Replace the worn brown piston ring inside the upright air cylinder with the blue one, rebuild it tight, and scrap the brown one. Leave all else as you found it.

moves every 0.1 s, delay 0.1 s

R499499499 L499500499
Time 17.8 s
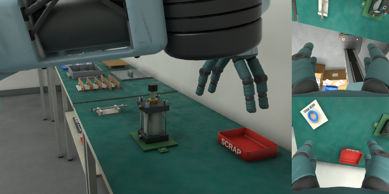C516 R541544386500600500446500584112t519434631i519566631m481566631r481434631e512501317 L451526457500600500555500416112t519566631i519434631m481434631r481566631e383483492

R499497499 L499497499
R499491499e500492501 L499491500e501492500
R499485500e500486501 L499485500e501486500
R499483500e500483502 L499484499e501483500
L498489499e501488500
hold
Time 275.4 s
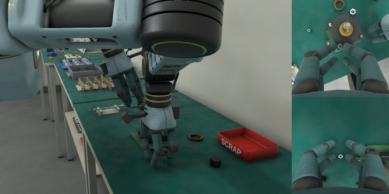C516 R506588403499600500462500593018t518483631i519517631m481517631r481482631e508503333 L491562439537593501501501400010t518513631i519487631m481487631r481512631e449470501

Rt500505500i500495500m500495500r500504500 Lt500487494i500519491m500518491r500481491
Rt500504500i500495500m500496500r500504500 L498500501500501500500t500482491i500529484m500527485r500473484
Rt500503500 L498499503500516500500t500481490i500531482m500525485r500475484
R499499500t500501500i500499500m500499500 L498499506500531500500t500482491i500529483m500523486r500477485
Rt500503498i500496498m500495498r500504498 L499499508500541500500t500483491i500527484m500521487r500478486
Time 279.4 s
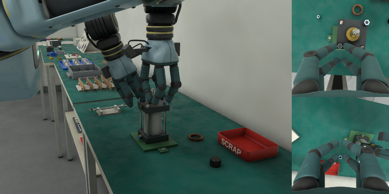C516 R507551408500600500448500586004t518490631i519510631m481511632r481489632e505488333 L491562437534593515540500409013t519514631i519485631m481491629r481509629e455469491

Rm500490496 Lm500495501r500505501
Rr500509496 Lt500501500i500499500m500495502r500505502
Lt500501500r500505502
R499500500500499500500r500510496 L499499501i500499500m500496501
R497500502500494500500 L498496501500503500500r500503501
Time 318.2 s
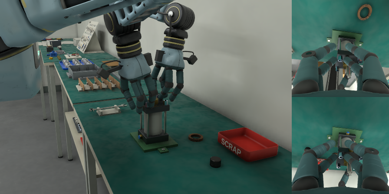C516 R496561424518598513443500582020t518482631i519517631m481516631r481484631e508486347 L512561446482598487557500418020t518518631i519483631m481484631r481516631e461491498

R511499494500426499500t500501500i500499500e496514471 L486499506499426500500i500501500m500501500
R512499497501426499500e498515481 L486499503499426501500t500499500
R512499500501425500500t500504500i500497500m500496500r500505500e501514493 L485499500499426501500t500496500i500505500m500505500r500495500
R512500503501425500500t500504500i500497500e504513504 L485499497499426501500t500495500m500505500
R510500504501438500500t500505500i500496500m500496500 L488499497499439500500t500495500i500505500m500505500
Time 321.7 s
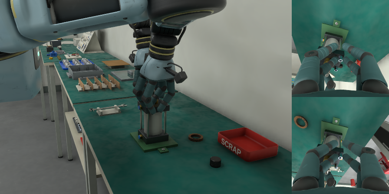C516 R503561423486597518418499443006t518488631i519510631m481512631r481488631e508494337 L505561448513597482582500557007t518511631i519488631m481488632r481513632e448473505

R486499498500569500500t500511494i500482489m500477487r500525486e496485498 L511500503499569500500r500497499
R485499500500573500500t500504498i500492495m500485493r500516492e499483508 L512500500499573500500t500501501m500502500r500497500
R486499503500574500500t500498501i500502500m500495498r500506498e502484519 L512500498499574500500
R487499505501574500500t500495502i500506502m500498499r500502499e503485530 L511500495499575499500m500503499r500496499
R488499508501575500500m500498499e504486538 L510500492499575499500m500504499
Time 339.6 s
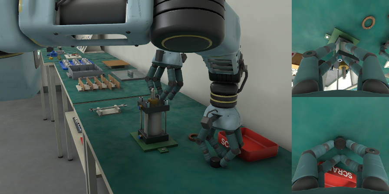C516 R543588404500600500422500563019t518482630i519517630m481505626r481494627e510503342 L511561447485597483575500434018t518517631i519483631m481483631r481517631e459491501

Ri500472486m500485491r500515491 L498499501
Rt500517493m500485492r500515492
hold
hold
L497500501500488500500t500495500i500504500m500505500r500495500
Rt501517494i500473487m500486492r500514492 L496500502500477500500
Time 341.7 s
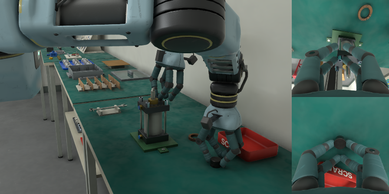C516 R543588404500600500422500563020t519481630i519517630m481505627r481494627e510503342 L512561446480597489550500413011t518514631i519486631m481486632r481513631e462492497

Lt500501500r500502500
hold
hold
L497499503500483499500
L494499505500467499500t500495500i500505500m500504500r500496500
L492498507500454499500
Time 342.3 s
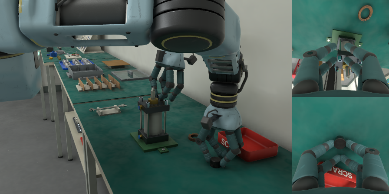C516 R543588404500600500422500563020t519481630i519517630m481505627r481494627e510503342 L512561446481597488554500416016t518516631i519484631m481484631r481516631e462492497

L491499506500453500500t500495500i500505500r500496500
L493499504500466500500t500499500i500501500m500501500r500499500
L496499502t500495498i500509496m500508497r500492497
Lt500490495i500516492m500516493r500484493
Lt500487493i500520489m500520490r500479490
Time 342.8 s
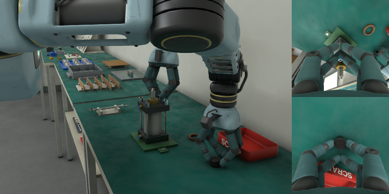C516 R543588404500600500422500563020t519481630i519517630m481505627r481494627e510503342 L510561448491598480590500455004t518510631i519490631m481488630r481512631e456489505

L499499500500501500500t500490495i500515492m500518491r500481491
L500499500500504500500t500497499i500506498m500510496r500490496
L502499499500516500500t500503501i500497501m500502499r500498499
L504499497500530500500t500503501e510505486
L505500495500541500500m500503499
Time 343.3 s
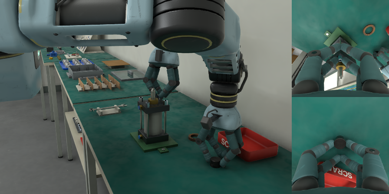C516 R543588404500600500422500563020t519481630i519517630m481505627r481494627e510503342 L510561448489598481588500452000t518508629i519495629m481489630r481511630e457489504

L504500494499543500500t500498500i500503499m500507498r500494498
L502499495499531500500t500492497i500512494m500516493r500485493
Ri501475488 Lt500489495i500516491m500521490r500480490
Ri501475488 L499500500500504499500t500495497i500509495m500515493r500486493
Ri501475488 Lt500504501i500496501m500504498r500497499
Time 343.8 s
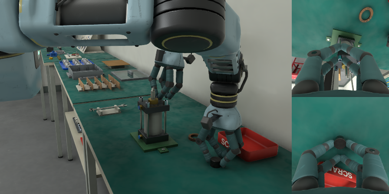C516 R543588404500600500422500563020t519481630i519517630m481505627r481494627e510503342 L512561446481597487555500416000t518507629i519496628m481488631r481510630e461492498

Ri501475488 Lt500510502i500488503m500497500r500505501
Ri502475488r500512494 Lt500510502i500487503m500495500r500506501
Ri502475488 Lt500507501r500506501
Ri502475488 Li500495501
Ri502475488 Lm500499500r500501500
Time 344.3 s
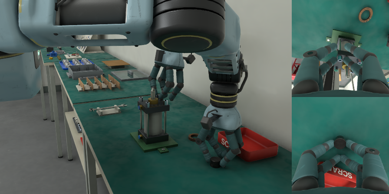C516 R543588404500600500422500563020t519481630i519517630m481505627r481494627e510503342 L512561446482598487555499417016t518517631i519484631m481484631r481515631e461492498

Ri502475488 Lt500499500
R499497500i502475488 L499497501500498500500i500501500
R499492500t499515495i502475489 L499493501500495500500
R499482500500498500500i502475489 L497487507499488501500
R498469501500494500500i502475489 L494482515496479503500
R496456501500486500500i502476489m500489494r500511494 L488481527489470505500t500513500i500487500m500488500r500512500
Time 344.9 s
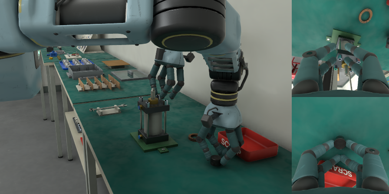C516 R543586404500600500422500563020t518481630i519517630m481505627r481494627e510502341 L512559447482597486560499420017t518517631i519484631m481483631r481517631e460491499

R494444502500476500500t500515495i502476489e495477492 L479485538480462508500t500524500i500475500m500476500r500524500
R493436503500467500500t500514495i502477489m500490494e494475492 L469490547472458511500t500534500i500465500m500466500r500534500
R492431504500461500500i502477489m500490495r500510495e494474495 L461494550466457512500t500531500i500467500m500467500r500533500
R488435506500458500500i502478490 L458497549462458512500
R483444509499458500500i502478490m500491495r500509495 L457499546461459512500
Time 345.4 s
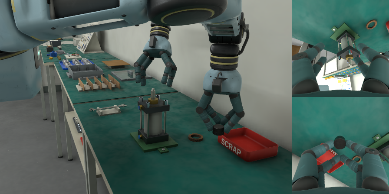C516 R542564405500600501406500533020t518481630i519517630m481505627r481494627e508493337 L504553461488587451592492462081t518550632i519453632m481453632r481547632e442494521

R474459515499459501500i502478490 L464502534462463510500r500505499
R466474522499460501500i502478490 L474506516464469507500
R459487528500461501500i502478490e502492516 L489512493466475503500
R456494531500462500500i502478490e503493520 L502517471468481499500
R454498532500463500500i502478490e503493523 L511520457471485495500
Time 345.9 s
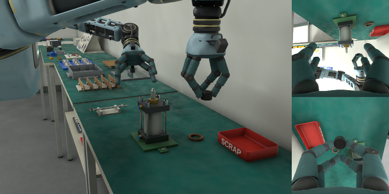C516 R531547412500600500403500475020t518481630i519517630m481506627r481494627e507487339 L491554471514549414599497515101t518559631i519441631m481441631r481559631e411508535

R453499532500463500500i501478490m500490495 L515522451473487494500
R452499532500463501500i501478490 L514519455477489494500e518535491
R452499532500462501500i501478490 L511515464482491495500
R452498532501463501500i501478490 L507510475488494496500
R453499531501464501500i501478490
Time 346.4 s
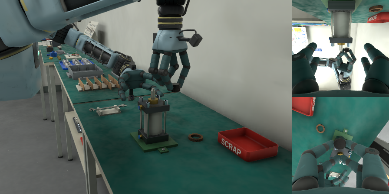C516 R512547426500600499430500428020t518481630i519517630m481505627r481494627e509485350 L497561454533513406594501533101t518559631i519441631m481441631r481559631e415521533

R458499528501468501500e499499532
R466501523500473500500
R476501515500481500500
R486502508501489500500
hold
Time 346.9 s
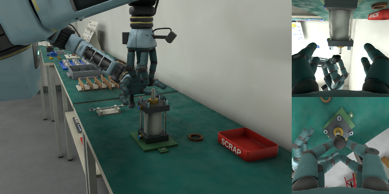C516 R496547437500600499468499405020t518481630i519517630m481505627r481494627e508485362 L498562451535507407593501536101t518559631i519441631m481441631r481559631e416525531

hold
hold
hold
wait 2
L499499498
R500499498 L500499497
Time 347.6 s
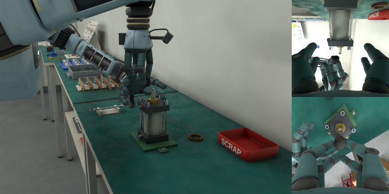C516 R494548438500600500472500404020t518481630i519517630m481505627r481494627e509485363 L498562451535507407593500536101t518559631i519441631m481441631r481559631e416525531

hold
hold
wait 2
L500500495
L502500491
L505500483
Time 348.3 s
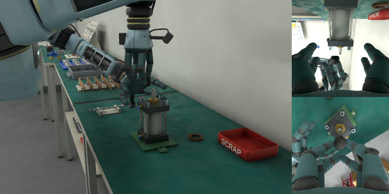C516 R495547438500600500472500404020t518481630i519517630m481505627r481494627e509485363 L498562450535507407593500536101t518559631i519441631m481441631r481559631e416525531

L508500476
L510500471
L510499471t500496500i500504500m500505500r500495500
L508499476
L506499482t500496500i500504500r500495500
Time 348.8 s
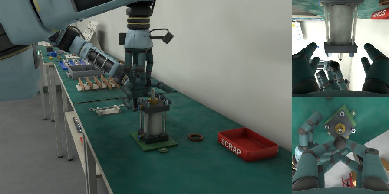C516 R495547438500600500472500404020t518481630i519517630m481505627r481494627e509485363 L502562441535507407594500535100t518558631i519442631m481442631r481558631e422528529

L503500489t500496500i500504500m500504500r500495500
Lt500496500i500504500m500504500r500495500
Lt500496500i500504500m500504500r500495500
L499499499500501500500t500496500i500504500m500504500r500495500
L499499499500500500500t500496500i500504500m500504500r500495500
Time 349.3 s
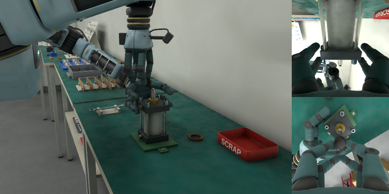C516 R495547438500600500472500404020t518481630i519517630m481505627r481494627e509485363 L503562437535507407593500535087t518551631i519448631m481449631r481550631e425529527

Lt500496500i500504500m500504500r500495500
Lt500496500i500504500m500504500r500495500
L500500499501501500500t500496500i500499500m500504500r500495500
L500500499501500500500t500496500m500505500r500495500
L500500499500499500500t500496500m500505500r500495500
